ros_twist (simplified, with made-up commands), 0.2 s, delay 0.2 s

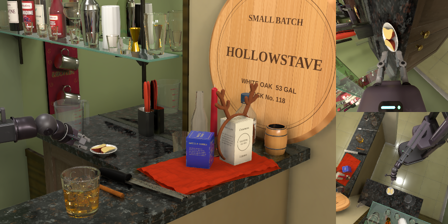R 634 548 63, 42 72 -56, -28 -48 -83, 16. Camera 1233 -1094 674, -17 95 -28, 98 18 0

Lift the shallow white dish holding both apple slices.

twist: {linear: {x: 0.000, y: 0.001, z: -0.013}, angular: {x: 0.00, y: 0.00, z: 0.00}}
gripper: {position: 0.016}
